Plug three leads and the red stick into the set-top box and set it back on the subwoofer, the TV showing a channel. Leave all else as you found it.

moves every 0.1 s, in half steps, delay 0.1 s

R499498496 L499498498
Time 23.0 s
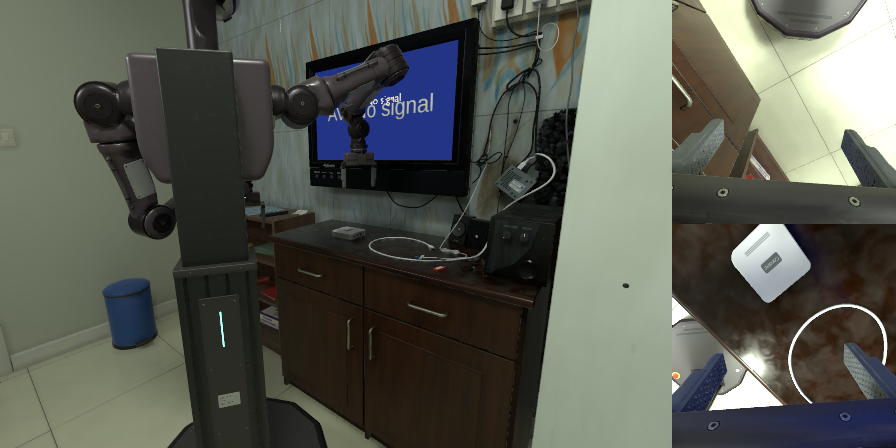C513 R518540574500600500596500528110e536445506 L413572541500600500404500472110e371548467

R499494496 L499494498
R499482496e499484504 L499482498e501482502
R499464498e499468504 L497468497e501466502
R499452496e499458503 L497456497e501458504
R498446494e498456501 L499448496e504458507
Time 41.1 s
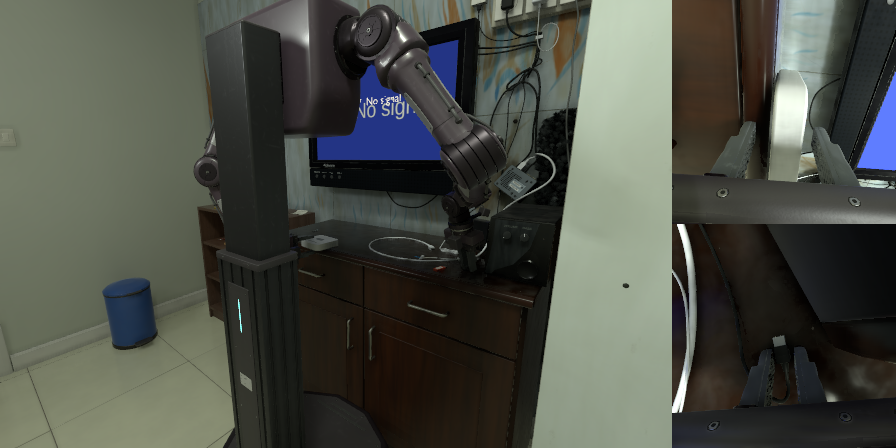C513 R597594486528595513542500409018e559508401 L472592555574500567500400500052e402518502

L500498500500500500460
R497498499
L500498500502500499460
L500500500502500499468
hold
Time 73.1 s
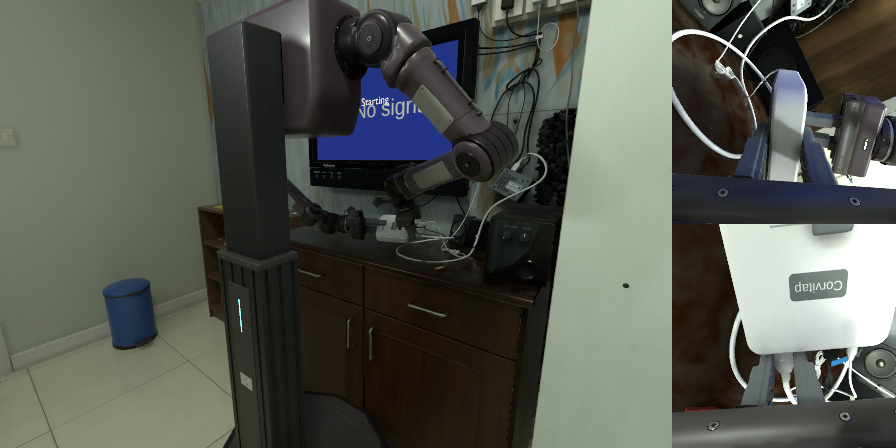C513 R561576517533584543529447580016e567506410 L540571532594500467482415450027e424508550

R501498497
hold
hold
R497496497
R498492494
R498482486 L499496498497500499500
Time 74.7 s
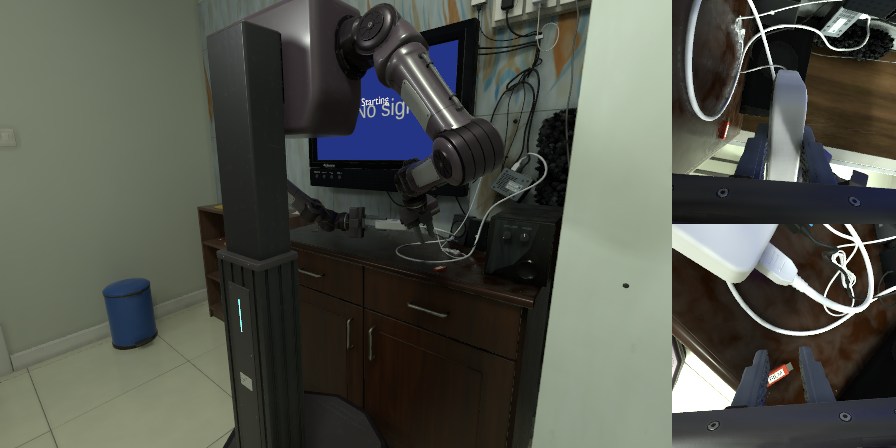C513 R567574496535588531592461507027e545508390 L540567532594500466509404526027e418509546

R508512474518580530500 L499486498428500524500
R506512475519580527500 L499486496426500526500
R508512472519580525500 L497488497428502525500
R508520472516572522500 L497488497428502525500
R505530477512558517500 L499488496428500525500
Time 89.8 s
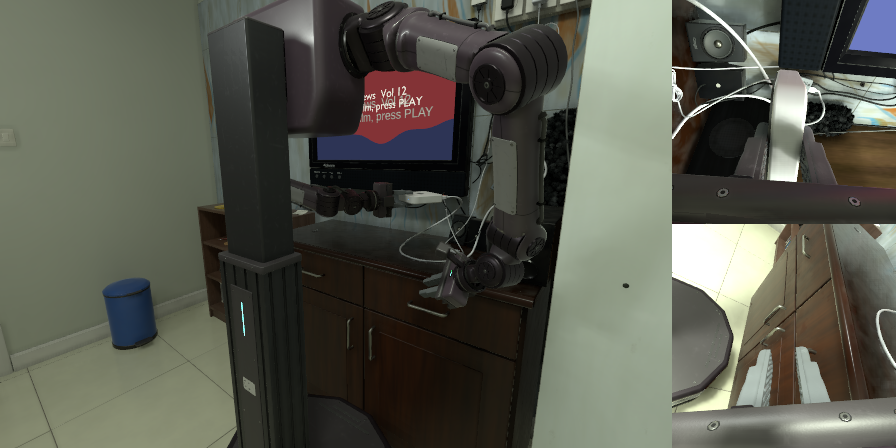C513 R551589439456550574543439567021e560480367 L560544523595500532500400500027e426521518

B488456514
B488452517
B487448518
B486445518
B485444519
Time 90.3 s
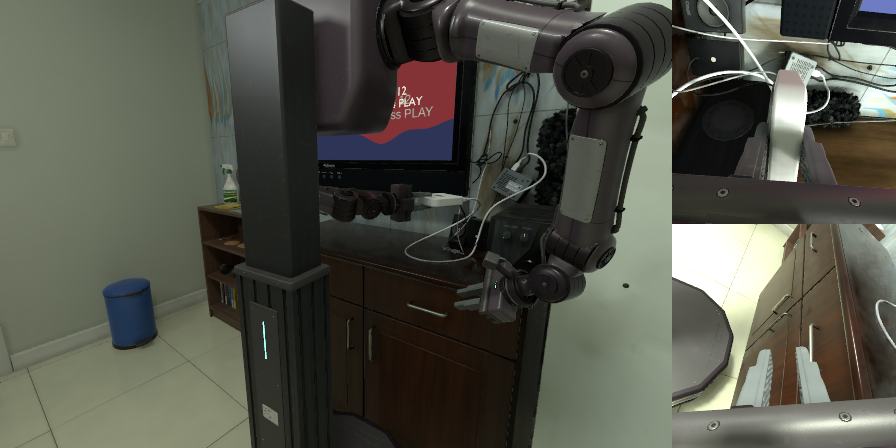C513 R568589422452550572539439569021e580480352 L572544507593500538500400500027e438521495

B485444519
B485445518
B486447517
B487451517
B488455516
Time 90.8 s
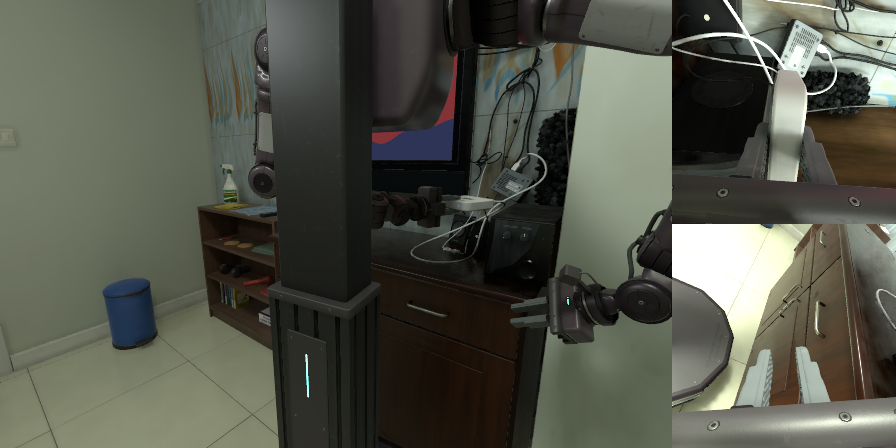C513 R591589402446550568533439572021e611480332 L589544486589500545500400500027e457521462

B490460513
B491467511
B493475509
B495482506
B497489503
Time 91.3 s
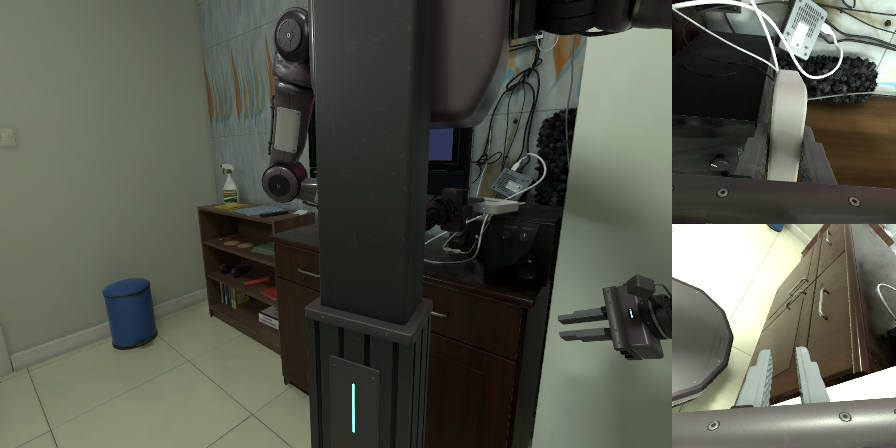C513 R605589392443550565530439573021e626480323 L599544476587500549500400500027e467521448

hold
hold
hold
hold
hold
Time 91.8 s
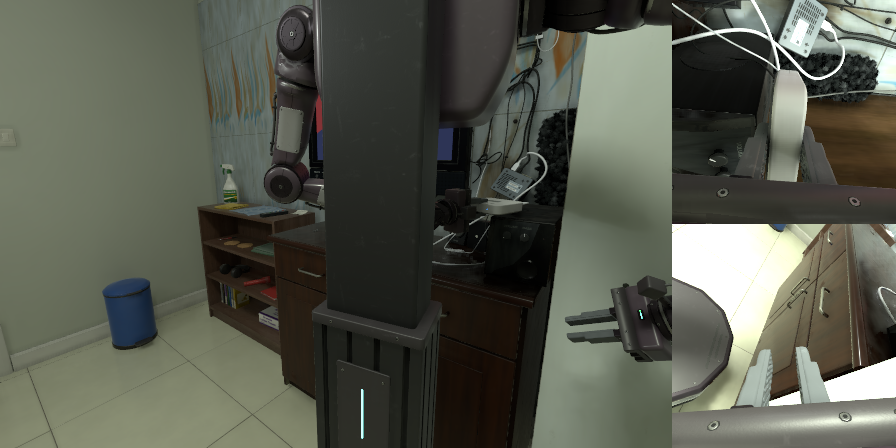C513 R606589392443550565530439573021e627480323 L599544476587500549500400500027e467521447

hold
L497498499
hold
hold
hold
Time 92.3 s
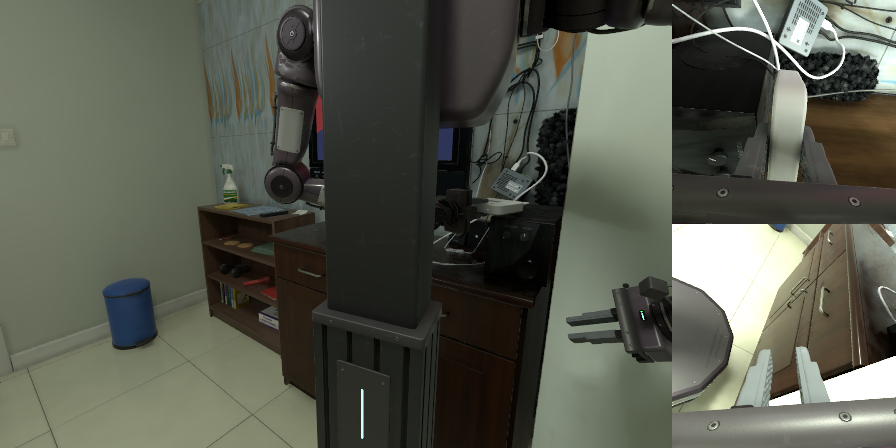C513 R606589391443550565530439573021e627480323 L600544475587500549500400500027e467521447

hold
L508498493501494497500
L523498488501488497500
L540498481500480500500
L549500478500472500500
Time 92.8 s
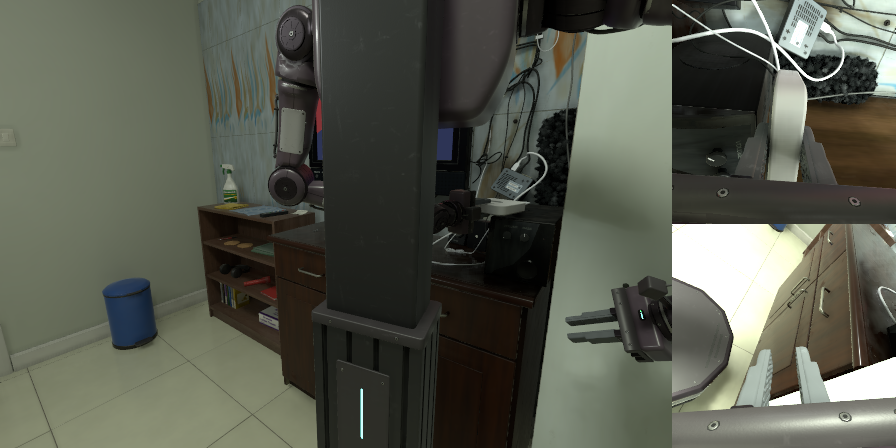C513 R606589391443550565530439573021e627480323 L602544474585500553500400500027e472523443

L545504477501474497500
L534506483501482497500
L516510491500490500500
L503512497
L496510499
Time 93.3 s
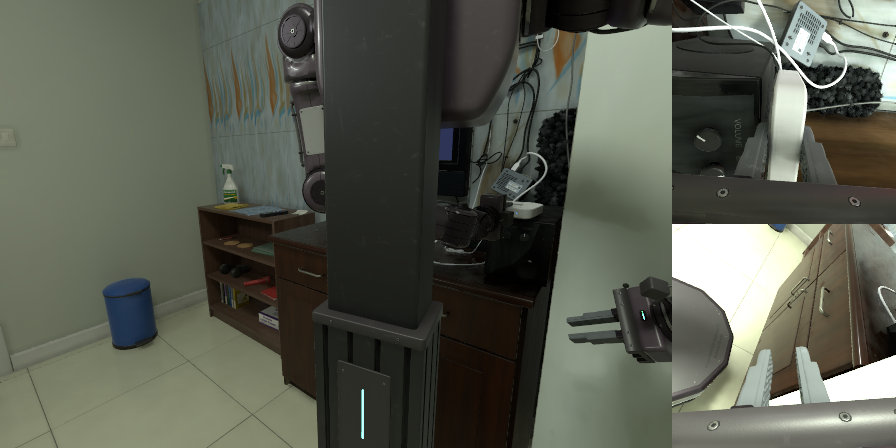C513 R606589391443550565530439573021e627480323 L613546470572500569500400500027e491525429

L497506499
hold
hold
hold
hold
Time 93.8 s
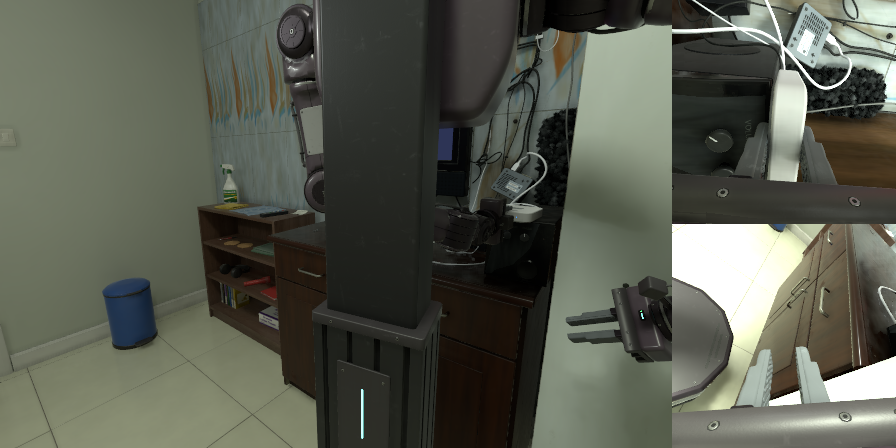C513 R606589391443550565530439573021e627480323 L613549470572500569500400500027e492525428

hold
hold
L496498499
hold
L496498499
hold
hold
L498498501500500500510
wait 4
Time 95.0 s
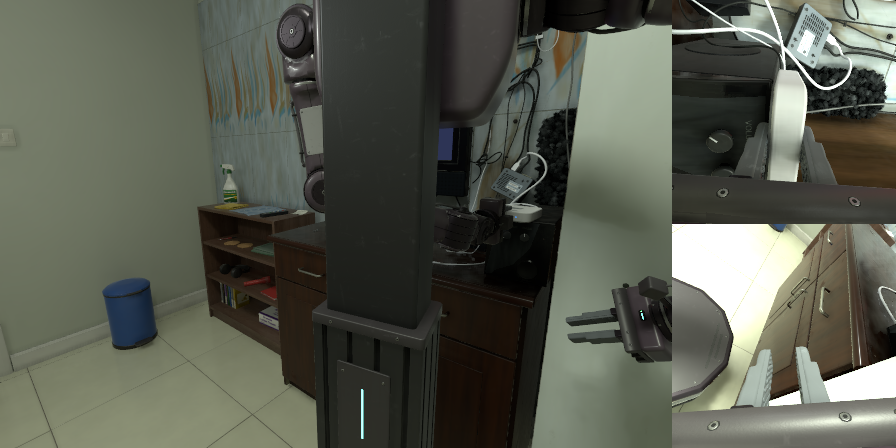C513 R606589391443550565530439573021e627480323 L613549470572500569500400500031e492525428

hold
hold
hold
L486498488
L474498479
L468496473
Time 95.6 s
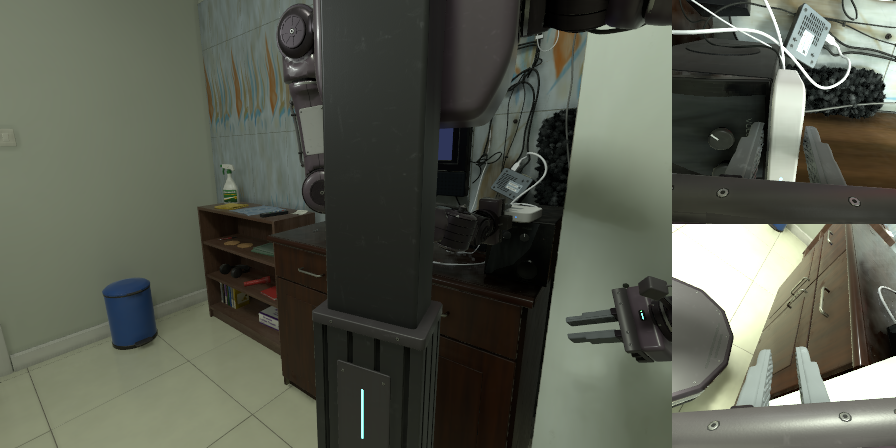C513 R606589391443550565530439573021e627480323 L611548468572500569500400500037e491525428

L467492471
L478480478
L494472489
L508476506
L516486516
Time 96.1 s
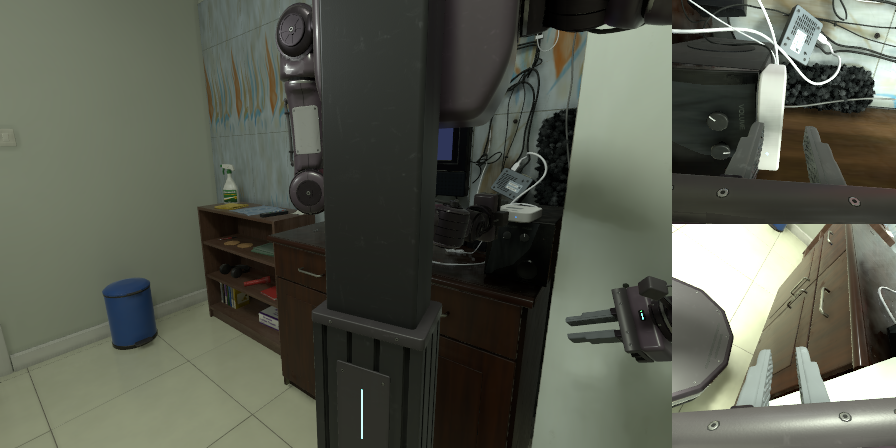C513 R606589391443550565530439573021e627480323 L607544463572500569500400500037e485525426

L519494521500498500500
L520498523500496500500
L521498525500496500500
L521496525500496500500
L521496525
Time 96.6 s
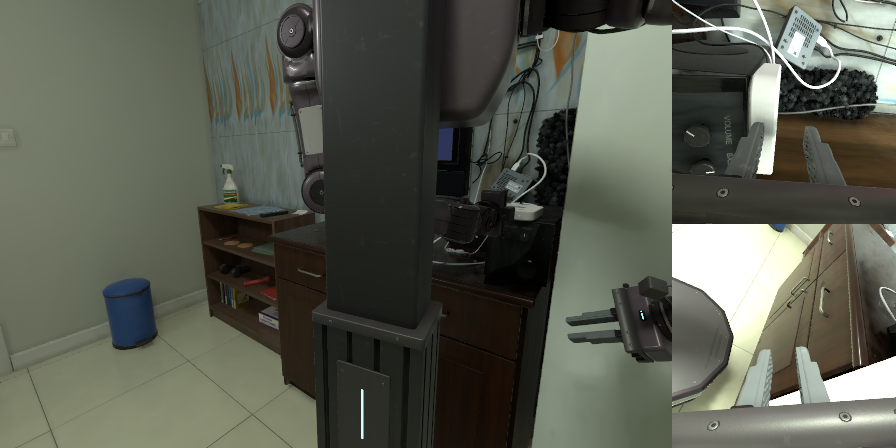C513 R606589391443550565530439573021e627480323 L614543470570500571500400500037e493525428

L518498524500498500500
L518498524500496500500
L516498518
L509498510
L499498503
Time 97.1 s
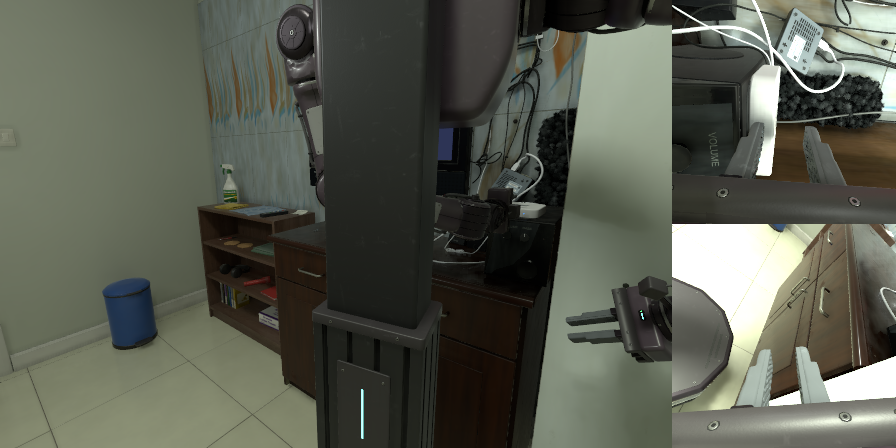C513 R606589391443550565530439573021e627480323 L619543475569500573501400500037e498524429

L484496490
L470492478499502498500
L451478466501510497500
L436464460502516499500
L436462466500516500500e416500534
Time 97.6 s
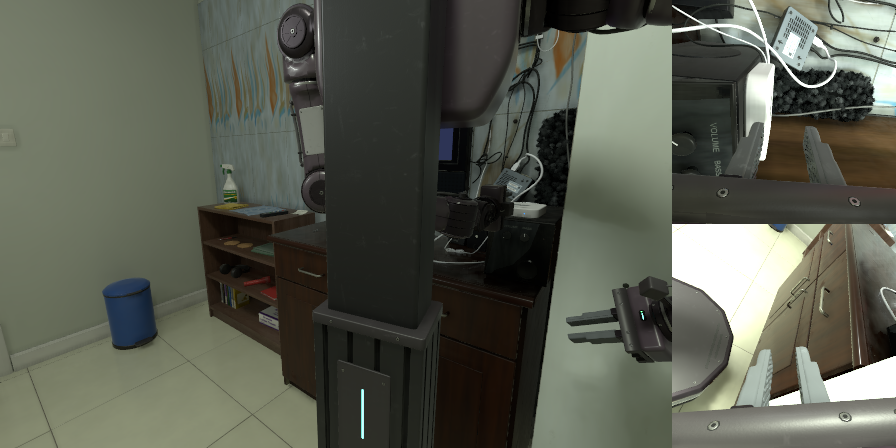C513 R606589391443550565530439573021e627480323 L611540470572500569500400500037e490525429

L452468476500514500500e435496532
L475480489500508500500
hold
hold
L499498498
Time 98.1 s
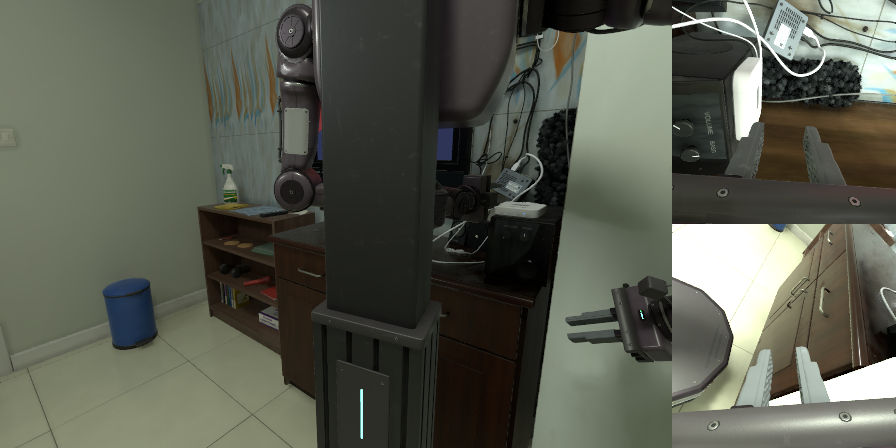C513 R606589391443550565530439573021e627480323 L603534466578501563501400500037e476524435

hold
hold
hold
hold
hold
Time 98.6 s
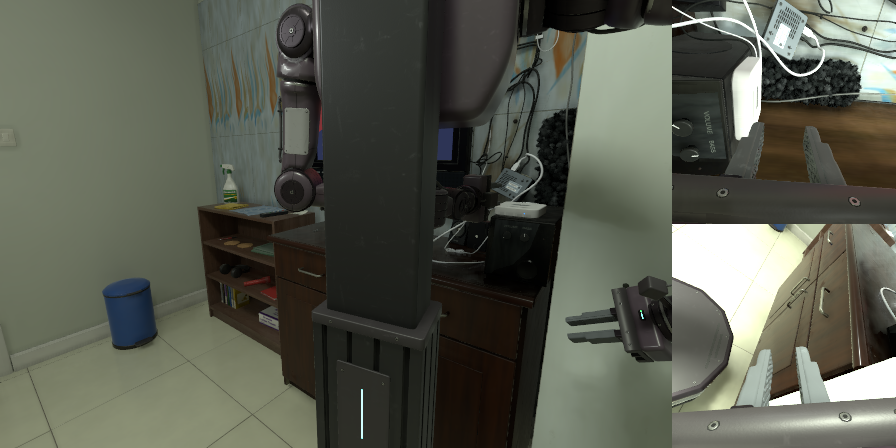C513 R606589391443550565530439573021e627480323 L603534466578500563500400500037e476524434

hold
hold
hold
hold
hold
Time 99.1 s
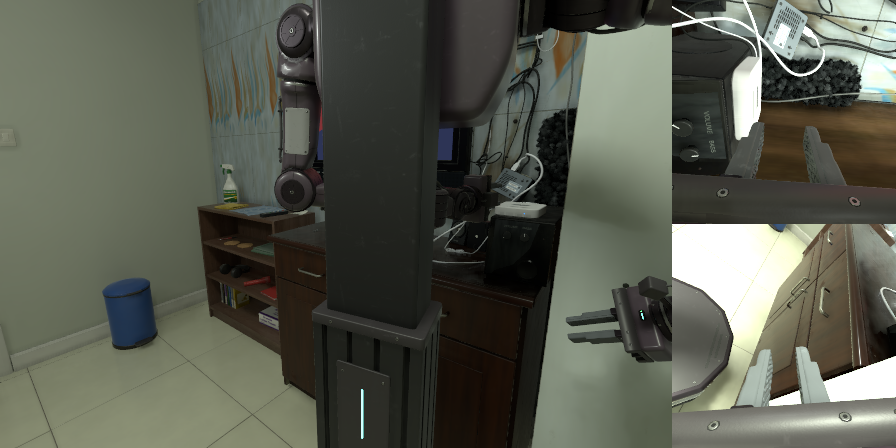C513 R606589391443550565530439573021e627480323 L603534466578500563500400500037e476524434

done
